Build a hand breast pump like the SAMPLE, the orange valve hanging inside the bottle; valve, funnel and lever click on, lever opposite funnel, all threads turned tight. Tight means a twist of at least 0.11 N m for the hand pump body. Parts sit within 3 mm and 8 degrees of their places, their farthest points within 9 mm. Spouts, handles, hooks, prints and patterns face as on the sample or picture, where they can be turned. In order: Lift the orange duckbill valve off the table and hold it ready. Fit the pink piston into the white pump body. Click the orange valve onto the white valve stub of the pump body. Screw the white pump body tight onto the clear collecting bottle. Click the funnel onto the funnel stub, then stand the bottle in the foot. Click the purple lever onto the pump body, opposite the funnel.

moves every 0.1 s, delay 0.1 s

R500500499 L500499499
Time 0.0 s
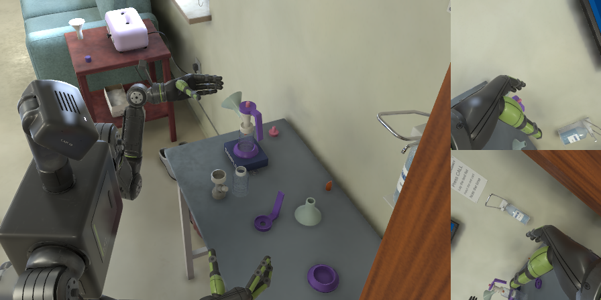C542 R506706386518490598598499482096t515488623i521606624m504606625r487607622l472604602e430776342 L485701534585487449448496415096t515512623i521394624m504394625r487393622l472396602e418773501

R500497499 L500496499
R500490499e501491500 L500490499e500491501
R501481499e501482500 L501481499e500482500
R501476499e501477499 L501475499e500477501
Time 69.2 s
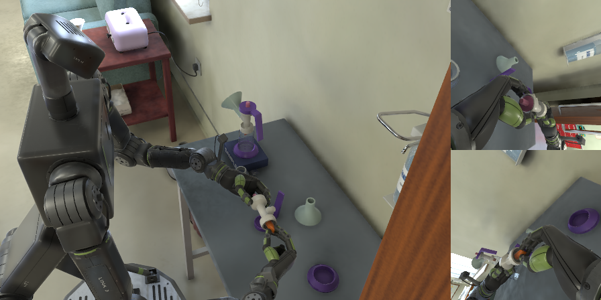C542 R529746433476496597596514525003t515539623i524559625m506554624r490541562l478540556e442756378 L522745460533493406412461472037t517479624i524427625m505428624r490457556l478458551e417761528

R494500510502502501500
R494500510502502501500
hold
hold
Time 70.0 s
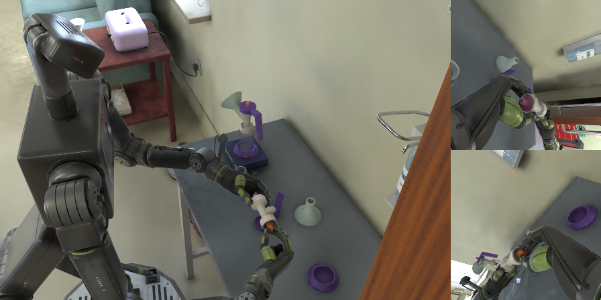C542 R529746434480492598597515521003t515539623i524559625m506555624r490541563l478540556e439758380 L522745460533493406412461472037t517479624i524427625m505428624r490457556l478458551e417761528

R506498479498502498500t500499500i500502500m500501500 L495492511502498504500t500469490i498516496m501514495e499499506
R505499476495505497500t500488501i501512501m500512501r500500501l500500501 L496484511505495508500t501471492i498515497m500514496e501501495
R496500490490511496500t500475501i500523501m500524501r500500502l500500502 L498472510507493512500t502472492i498514497m500513496e515498493
R485501509487515495500t500472501i500525501m500528501 L501462509508491514500t503474493i498513497e534490501
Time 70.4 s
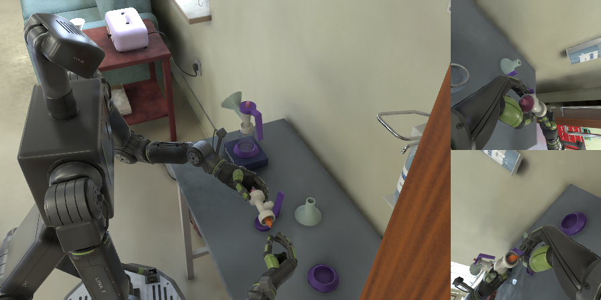C542 R531747427483496598597514518009t515536623i524561625m506558625r490541563l478540556e440756377 L521742464536499407416456468037t514479624i524427625m506427624r490457556l478458551e417761530

R476503529486516495500i499517500r500500502l500500502 L503456509509490514500m500512496e551479512
R471504541486515495500 L504453510509491513500t503475493i498512497e560469514
R470504546488513494500t500496500l501500501e460511528 L505453512508491513500e563460512
R472505547490512495500e464511536 L505453512508491514500t503476494e563451510
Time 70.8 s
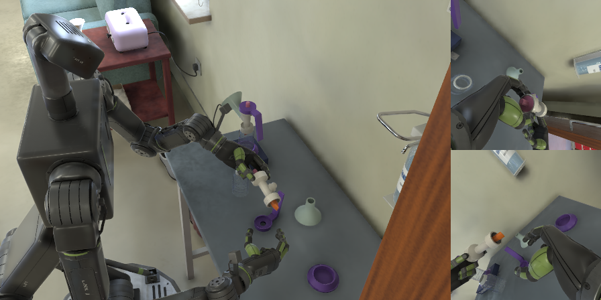C542 R525749434503514599600509496060t515510624i524585626m506585626r490541565l478540559e423760378 L522727467546516413430446453038t515480624i524427625m507427625r490457556l478458551e436752533

R475506548492509496500e472507532 L505455514509491515500e560439512
R477507548494506497500e479503527 L505457516510491516500e553431513
R480508548496504499500e486502523 L505462519511490517500m500511497e542430511
R483509548e493502520 L504468519511489517500e531435507
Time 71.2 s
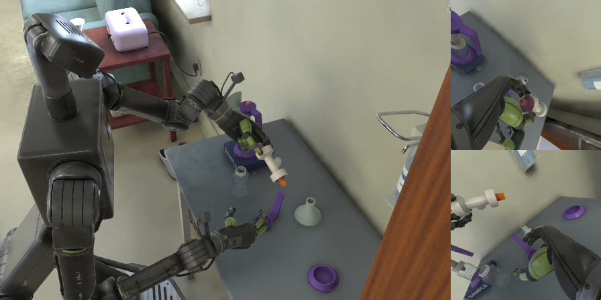C542 R513753457520527594598500479064t515507624i524586625m506586626r490541566l479540559e410763392 L525706474552539424453440436038t516480624i524427625m507427624r490457556l478458551e462728539

R487510547e500502519 L503477518511489517500e522438508
R492510544e505502518 L502485515510490516500e513435513
R497508534e508502515 L501491511509491515500e507439512
R500506523 L500495507508492513500e504452504
